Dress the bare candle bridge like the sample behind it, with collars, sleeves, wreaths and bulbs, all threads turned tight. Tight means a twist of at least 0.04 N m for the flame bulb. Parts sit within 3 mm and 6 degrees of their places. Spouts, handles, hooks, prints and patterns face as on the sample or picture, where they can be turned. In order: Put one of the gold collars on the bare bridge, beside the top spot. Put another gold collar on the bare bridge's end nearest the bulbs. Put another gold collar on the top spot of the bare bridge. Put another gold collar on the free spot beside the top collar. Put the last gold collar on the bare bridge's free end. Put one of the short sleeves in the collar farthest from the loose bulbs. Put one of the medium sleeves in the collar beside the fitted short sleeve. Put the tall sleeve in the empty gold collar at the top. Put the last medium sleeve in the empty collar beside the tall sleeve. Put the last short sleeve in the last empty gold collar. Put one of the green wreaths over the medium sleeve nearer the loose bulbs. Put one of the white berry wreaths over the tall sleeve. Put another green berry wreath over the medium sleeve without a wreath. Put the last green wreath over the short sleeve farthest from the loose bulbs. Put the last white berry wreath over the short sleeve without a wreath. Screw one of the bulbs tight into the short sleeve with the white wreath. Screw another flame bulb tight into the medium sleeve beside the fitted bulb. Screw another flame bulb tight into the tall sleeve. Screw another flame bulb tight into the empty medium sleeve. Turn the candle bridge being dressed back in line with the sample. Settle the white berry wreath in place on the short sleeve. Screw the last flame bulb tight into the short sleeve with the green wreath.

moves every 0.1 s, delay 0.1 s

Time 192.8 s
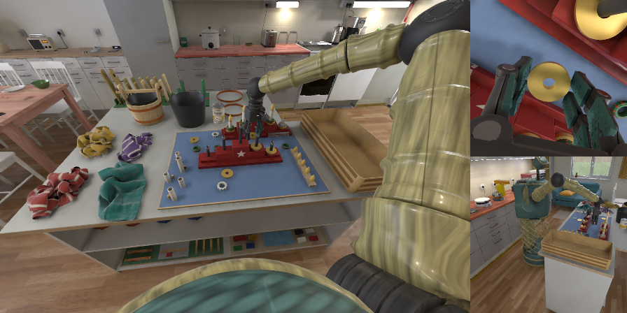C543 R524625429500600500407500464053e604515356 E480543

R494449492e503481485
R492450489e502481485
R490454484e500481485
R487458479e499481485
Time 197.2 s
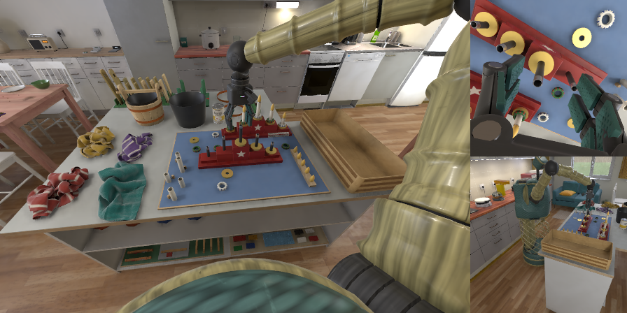C543 R505592399500600500405500468070e602494340 E480543

R481511470499507499500
R482525472499506500500
R485536476500506501500
R490544482500505501500e482503512
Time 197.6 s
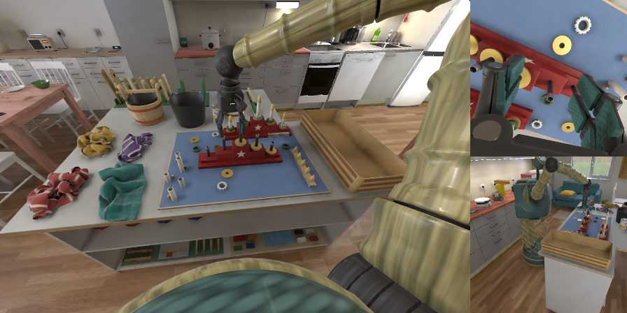C543 R497596387501600500403501477070e596489339 E480543

R492549486500503500500e481508518
R494552490499502500500e480511520
R496552494e479512520
R498549496500501501500e480514520
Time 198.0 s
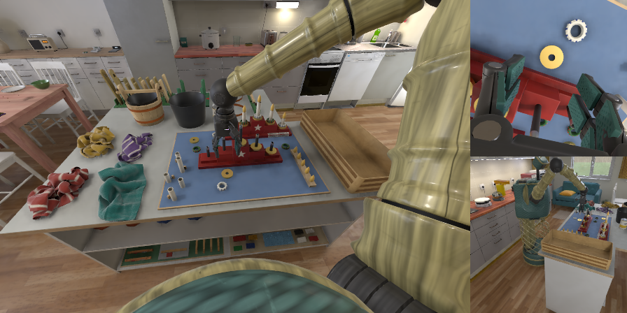C543 R493616380501600500401501483070e586492345 E480543

R499544497e481513518
R499534499e485511514
R499523499e489508510
R500511499e495504505
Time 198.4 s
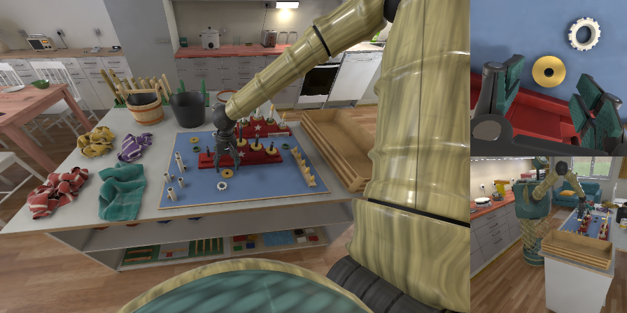C543 R493635379500600500401500484070e578497353 E480543

hold
hold
hold
R500506500
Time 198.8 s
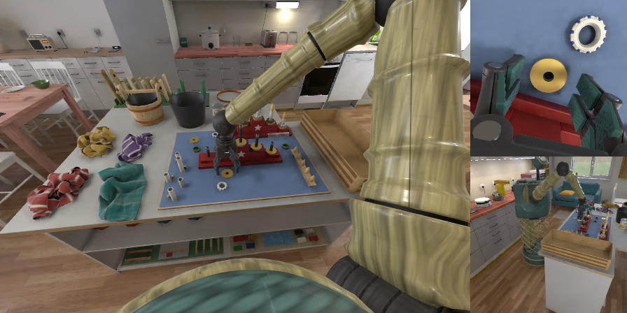C543 R493638379500600500401500484070e577498354 E480543

R500513500
R500516500
R499513500
R500507499
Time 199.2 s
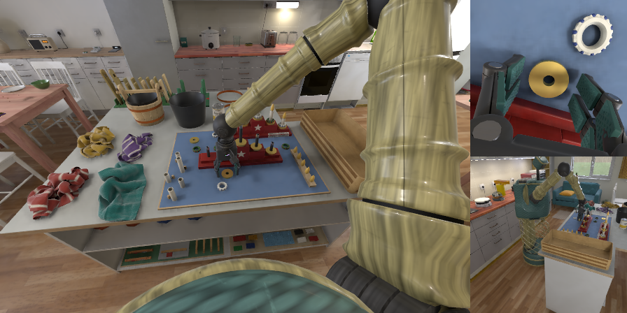C543 R493643379500600500401500484070e574500356 E480543

hold
hold
hold
R500500500500500500481
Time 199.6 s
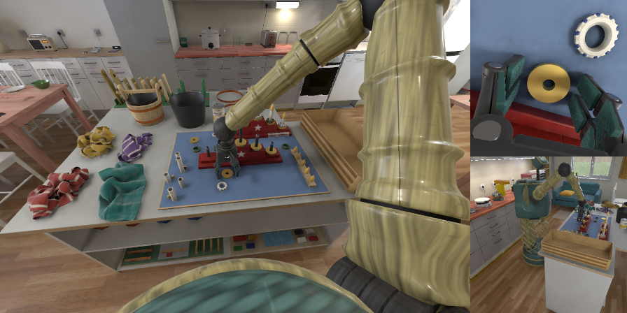C543 R493645379500600500401500484070e573500356 E480543

hold
hold
hold
hold
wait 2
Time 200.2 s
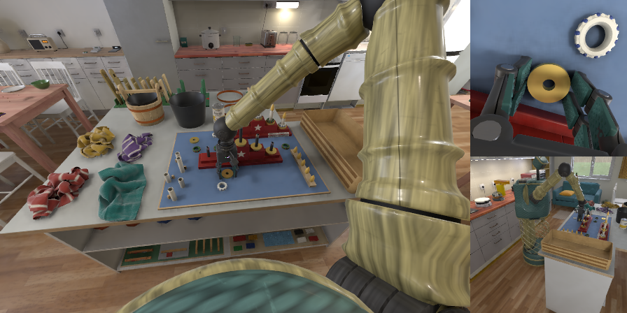C543 R493645379500600500401500484053e573500356 E480543

hold
R499498500
R499492500500500500497e506499498
R500483500e510496494
R500471501500498500500e516491489
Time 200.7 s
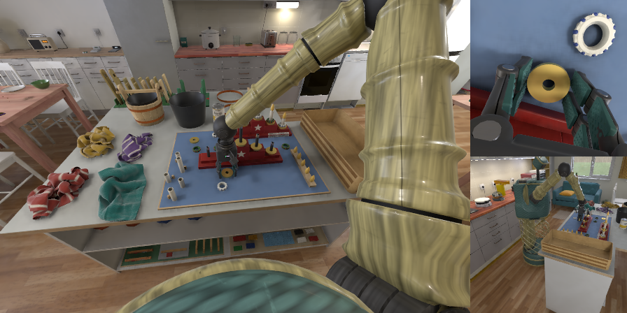C543 R493642379500600500401500484053e574500356 E480543

R499461501500496500500e520489485
R499454503500492499500e523490484
R499451505500488499500e524492485
R498451509500482500500e524497488
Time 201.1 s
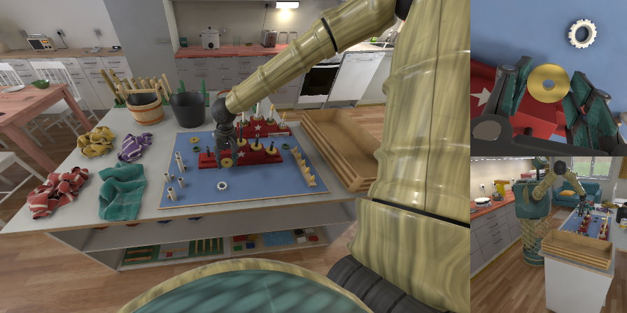C543 R493625380500600500403500475053e582496350 E480543

R498454512500475500500e523502493
R497462515500467500500e520510500
R496469519500461499500e516515506
R496478521500457499500e511519512
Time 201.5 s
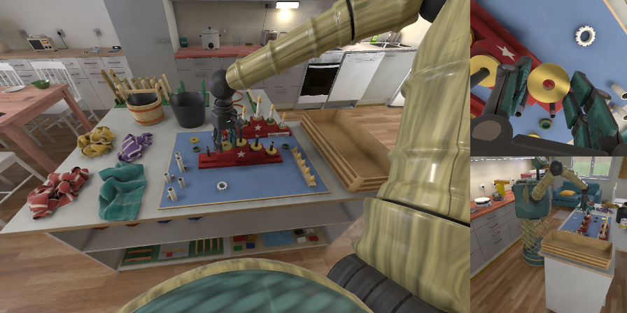C543 R492607386500600500421500438053e592496347 E480543

R496486522500455500500e508521514
R496492523500453500500e505523516
R496496522500452500500e502523516
R496501520500456500500e501521515
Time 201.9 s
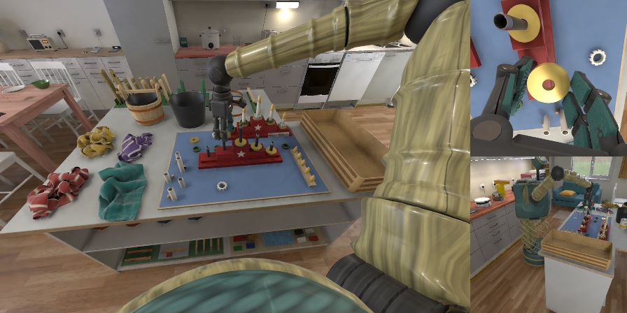C543 R490601395500600500478500403053e596505352 E480543

R497506517500464500500e499519513
R498510511501476500500e498514510
R498512506501487500500
R499508501501494500500
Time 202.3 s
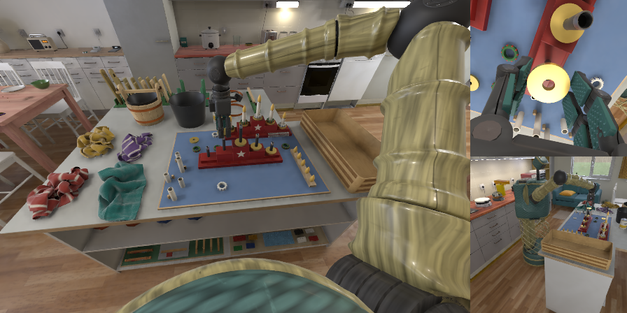C543 R489604401500600500524500403053e596513358 E480543

hold
hold
hold
R499504500
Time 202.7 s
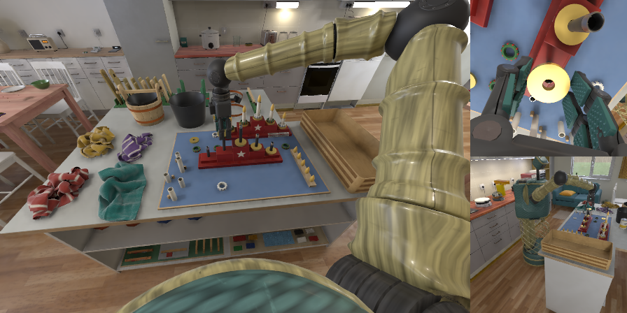C543 R489605402500600500527500404053e596514359 E480543

R499509500
R500512500
R500513500
R500520500
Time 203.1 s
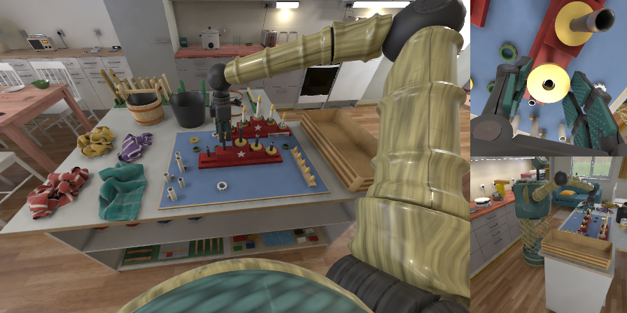C543 R489609402500600500527500404053e596515360 E480543

R500527500e497512508
R500530500e497514509
R500529500e496512508
R500522500
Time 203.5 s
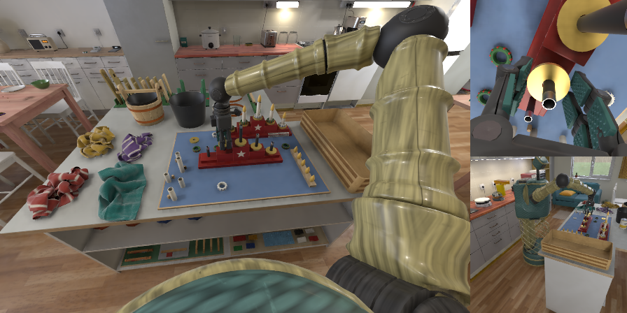C543 R489621402500600500527500404053e594519362 E480543

R500515500
R500507500
hold
hold
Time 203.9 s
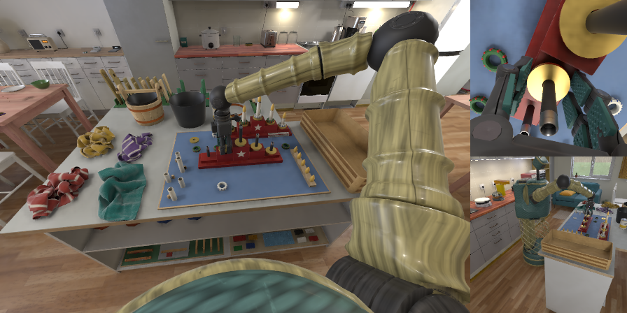C543 R489627402500600500527500404053e593521364 E480543

R500500500500500500517
hold
hold
hold
R499498499
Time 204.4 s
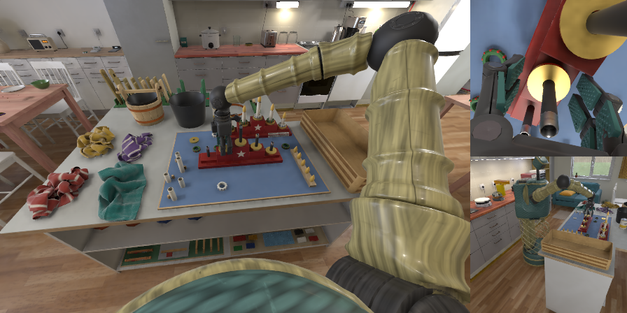C543 R489627402500600500527500404070e593521364 E480543

R499490499
R499480500
R499466501e506490492
R498457502500501500500e505488491
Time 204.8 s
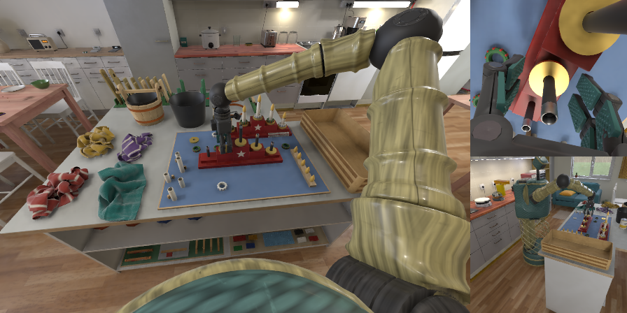C543 R489622402500600500527500404070e593519363 E480543

R491456507e496486493
R484464512499501500500e485487498
R476479519499502500500e476493505
R472492524500503499500e469499511
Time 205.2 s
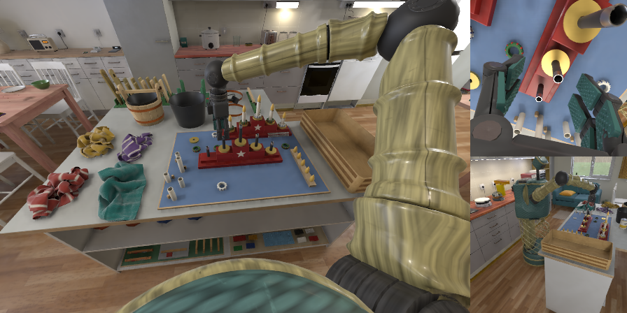C543 R486605405500600500526500403070e592514361 E480543

R468506529500503500500e462506515
R464514532500504500500e457510517
R463520532501504500500e456515518
R463523531501503500500e456517517
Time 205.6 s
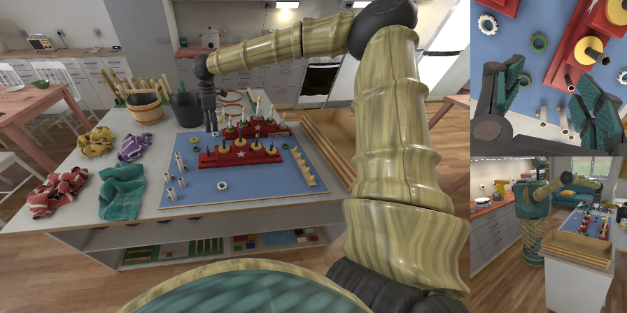C543 R473606417500600499521499402070e576516366 E480543

R464527531501503501500e456520516
R465528531501504501500e457523515
R467531530501504500500e458527514
R469534528501503500500e460529513
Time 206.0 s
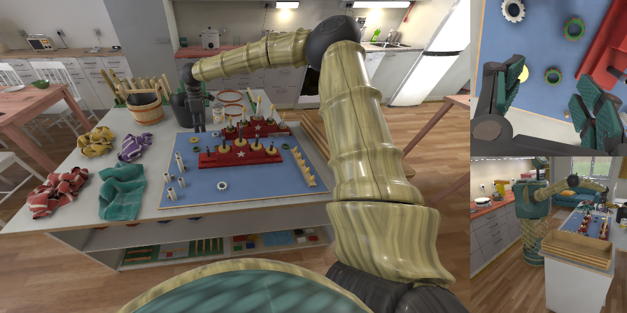C543 R457616430500600499516499401070e557524373 E480543

R473538524501503501500e465529511
R479538518e472526508
R488532511501501500500e482522506
R495523505
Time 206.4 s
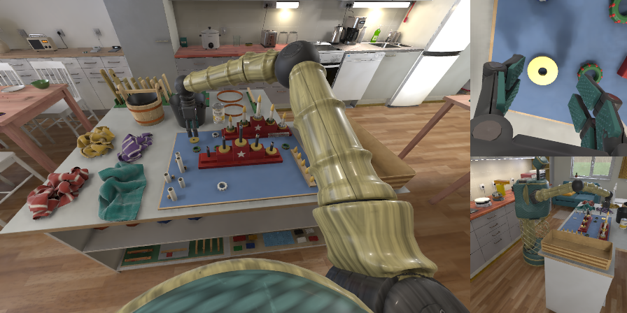C543 R446631440500600499512499401070e541537378 E480543

R499512501
R500504500
hold
hold
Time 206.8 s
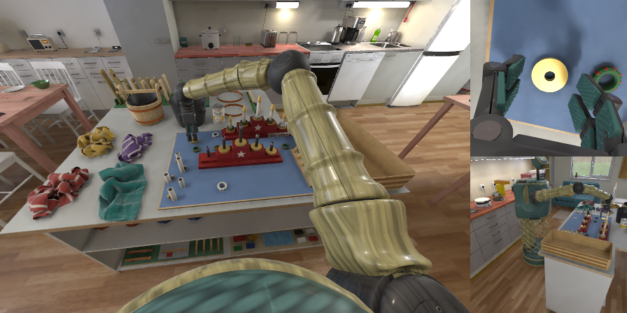C543 R444638442500600500511499401070e539541379 E480543

hold
hold
R501500500
hold
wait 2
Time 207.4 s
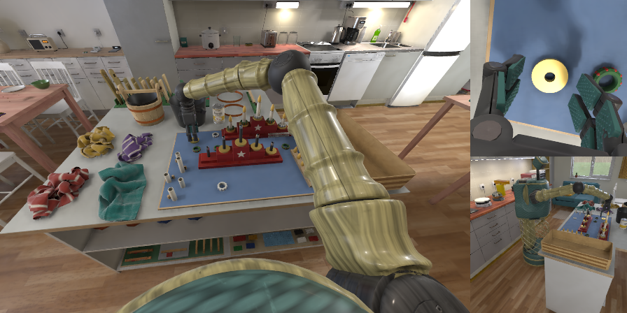C543 R445638442500600500511500401070e539541379 E480543

R500507499
R501514499
R501516499
R500512499
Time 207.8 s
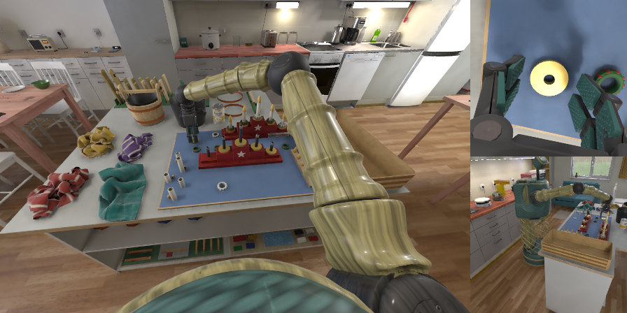C543 R445641442500600500511500401070e539542380 E480543

R499506499
hold
hold
R500500500
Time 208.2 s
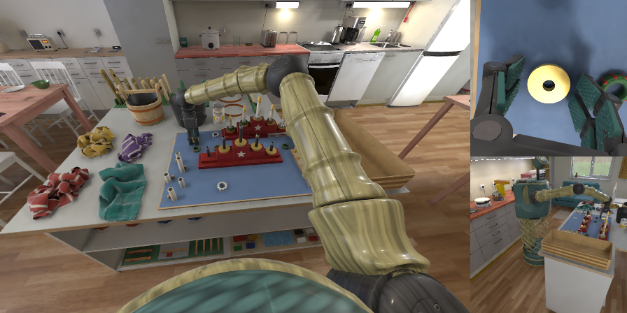C543 R445645442500600500511500401070e538544380 E480543

R500500500500500500481
hold
hold
hold
R500498499
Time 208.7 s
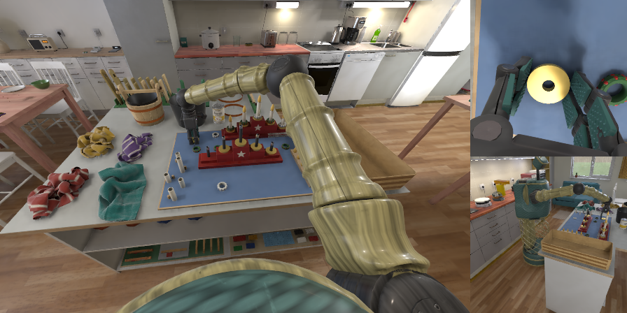C543 R445645442500600500511500401053e538544380 E480543

R500492499
R502484497501500500497e507492498
R505474491
R509468485
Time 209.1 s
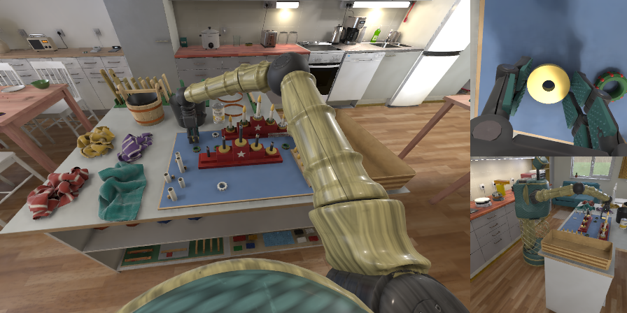C543 R445641441500600500511500401053e540542379 E480543

R514465477
R519467470499500500500e531471490
R522469466e535473489
R523472463e535474488
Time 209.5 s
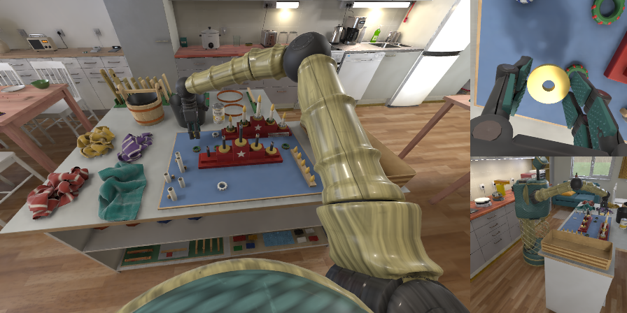C543 R451627432500600501511501401053e550530376 E480543

R523476461e534475486
R524478460e534477485
R525482460e533480485
R525487462e531483486
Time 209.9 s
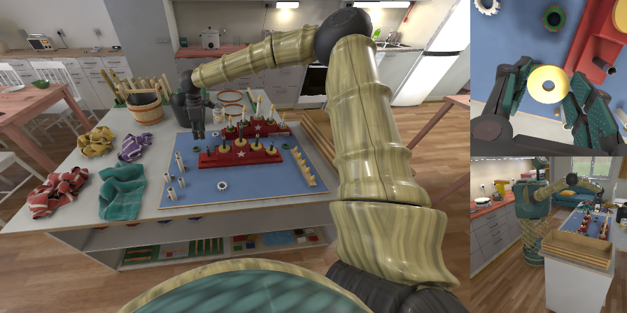C543 R461617416500600501511501401053e565518370 E480543

R521497467e525489490
R517506474e518495494
R510512484e510501498
R504514492e503504502
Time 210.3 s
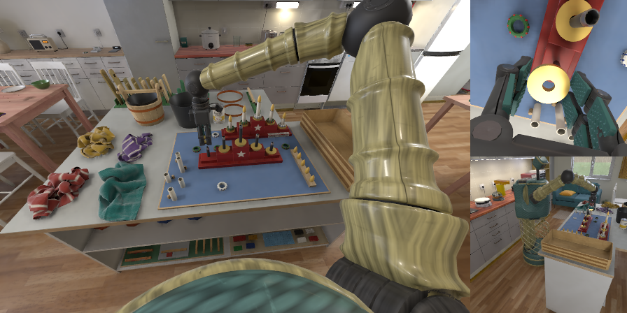C543 R470615402500600501511501401053e576513365 E480543

R501510497e500504502
hold
hold
hold
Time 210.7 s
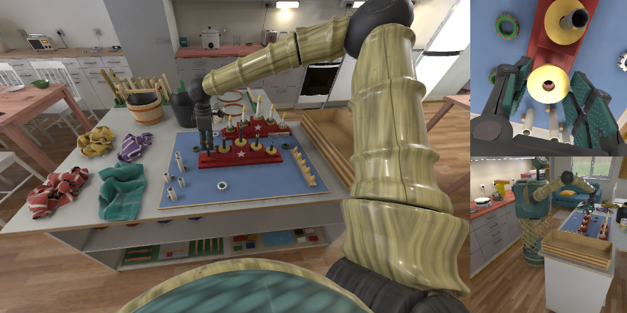C543 R471619400500600500511500401053e576514365 E480543

R499504500
R499509500
R500513500
R500516500
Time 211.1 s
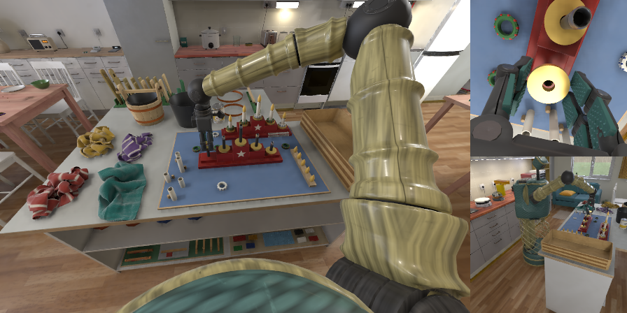C543 R471620400500600500511500401053e576515366 E480543

R500524500e496510507
R500530500e495513509
R500526500e495511507
R500517500e496507504
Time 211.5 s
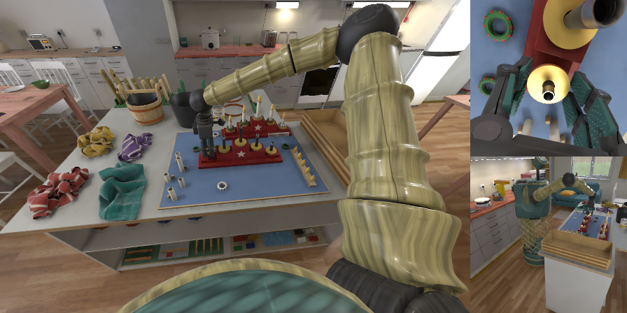C543 R471630400500600500511500401053e574519369 E480543

R500508499
hold
hold
R500500500500500500513
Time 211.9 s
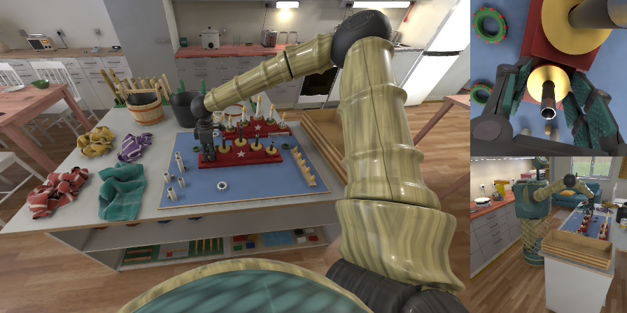C543 R471635400500600500511500401053e573521370 E480543

hold
hold
R500499500
R500498500
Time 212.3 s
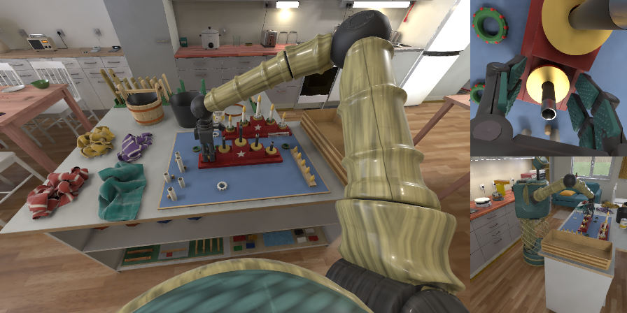C543 R471635400500600500511500401066e573521370 E480543

R500490500
R499480499
R498469498e505488493
R494464495e503486492
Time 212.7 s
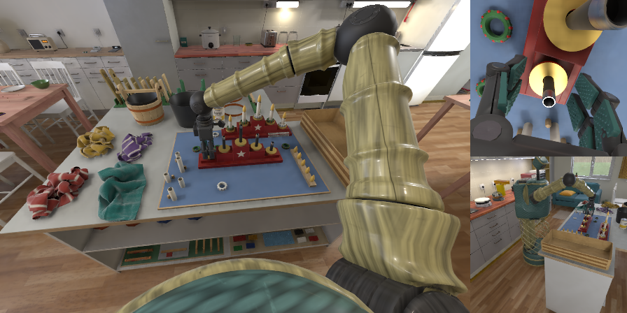C543 R471629400500600500511500401066e573519368 E480543

R482467487e492484493
R469476477e478485495
R460484471e468486496
R457489469e464488497
